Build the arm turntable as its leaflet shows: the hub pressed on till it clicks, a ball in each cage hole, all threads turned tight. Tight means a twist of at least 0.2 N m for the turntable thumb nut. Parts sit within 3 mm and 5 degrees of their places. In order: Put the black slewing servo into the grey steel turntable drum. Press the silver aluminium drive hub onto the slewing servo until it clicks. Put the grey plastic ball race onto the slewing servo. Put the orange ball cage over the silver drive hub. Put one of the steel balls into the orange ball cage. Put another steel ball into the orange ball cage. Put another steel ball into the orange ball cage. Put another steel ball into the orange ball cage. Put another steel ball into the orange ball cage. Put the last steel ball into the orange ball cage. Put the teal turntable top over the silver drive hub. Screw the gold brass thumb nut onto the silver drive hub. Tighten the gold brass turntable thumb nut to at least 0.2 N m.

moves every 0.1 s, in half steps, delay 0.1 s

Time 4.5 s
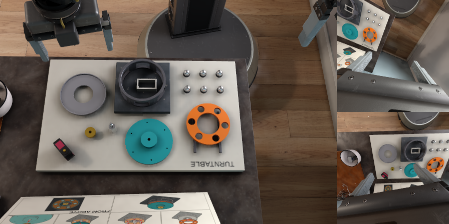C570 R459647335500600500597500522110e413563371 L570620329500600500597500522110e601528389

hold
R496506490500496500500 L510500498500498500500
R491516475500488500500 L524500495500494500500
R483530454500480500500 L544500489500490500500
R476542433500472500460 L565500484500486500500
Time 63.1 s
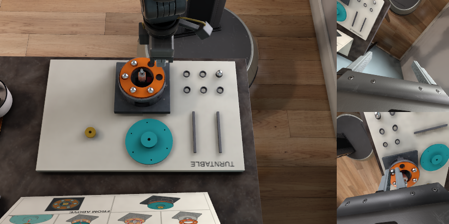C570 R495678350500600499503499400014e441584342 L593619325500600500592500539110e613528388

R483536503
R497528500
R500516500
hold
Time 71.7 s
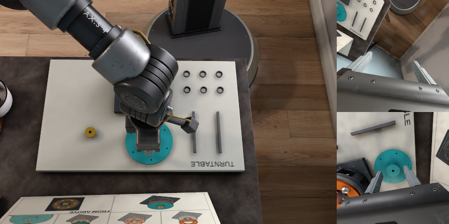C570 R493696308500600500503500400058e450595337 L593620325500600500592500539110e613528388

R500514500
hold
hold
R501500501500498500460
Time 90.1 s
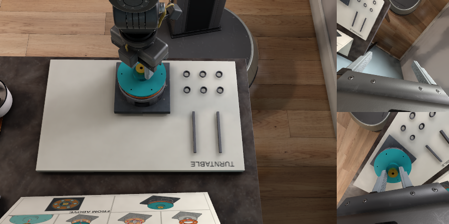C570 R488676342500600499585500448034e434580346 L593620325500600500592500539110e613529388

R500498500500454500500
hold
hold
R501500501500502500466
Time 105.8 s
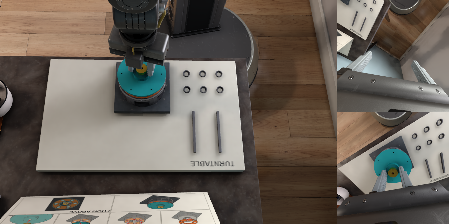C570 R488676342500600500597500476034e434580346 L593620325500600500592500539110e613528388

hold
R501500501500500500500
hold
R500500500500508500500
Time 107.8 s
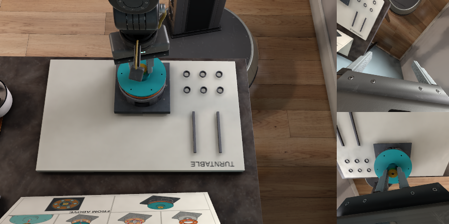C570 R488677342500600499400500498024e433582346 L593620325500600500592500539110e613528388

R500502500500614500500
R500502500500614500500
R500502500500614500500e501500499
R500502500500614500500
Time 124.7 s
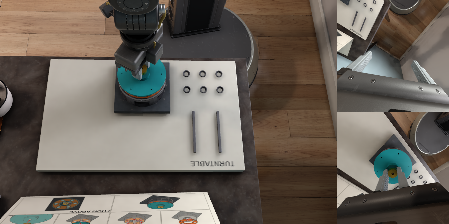C570 R488677342500600499548500588024e433583346 L593620325500600500592500539110e613528388

R500500500500528500500
R500500500500550500500
R500500500500540500500
hold
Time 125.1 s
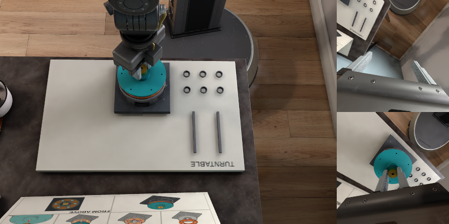C570 R488677342500600500562500578024e433583346 L593620325500600500592500539110e613528388

hold
hold
R500500500500502500521
hold
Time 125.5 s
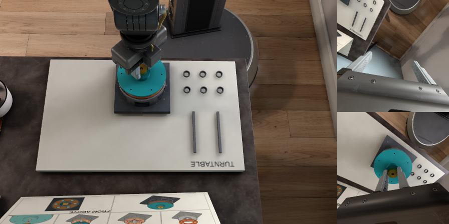C570 R488677342500600500568500574029e433583346 L593620325500600500592500539110e613528388

hold
hold
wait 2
R500482500
R500460500
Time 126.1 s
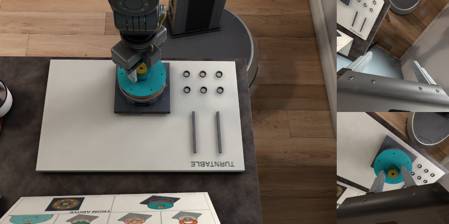C570 R488677342500600500568500573045e433583346 L593620325500600500592500539110e613528388

R501434501e496448513
R501416501e498418520
R500410503e499418524
R501412501e495432526
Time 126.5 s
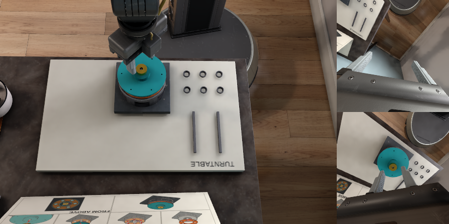C570 R488663342500600499568501573045e432569350 L593620325500600500592500539110e613528388

R501434501e496448521
R500456500e503454517
R500478500e504470510
hold
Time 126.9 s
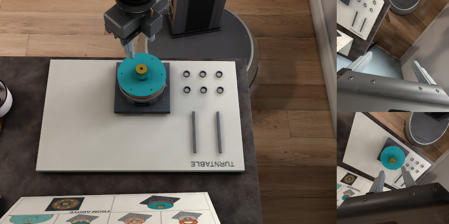C570 R488650342500600499568501573045e432560354 L593620325500600500592500539110e613528388

R500500500
hold
hold
hold
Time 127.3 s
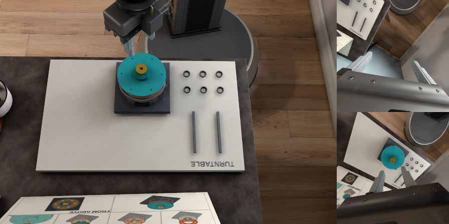C570 R488650342500600500568500573045e432560354 L593620325500600500592500539110e613528388

hold
hold
hold
hold
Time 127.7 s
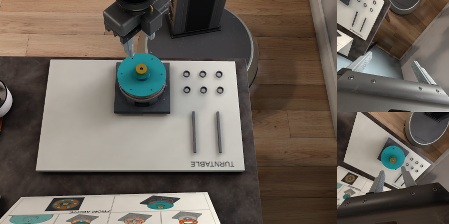C570 R488650342500600500568500573045e432560354 L593620325500600500592500539110e613528388

hold
hold
hold
hold
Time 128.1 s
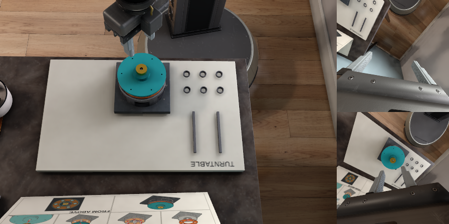C570 R488650342500600500568500573045e432560354 L593620325500600500592500539110e613528388

done
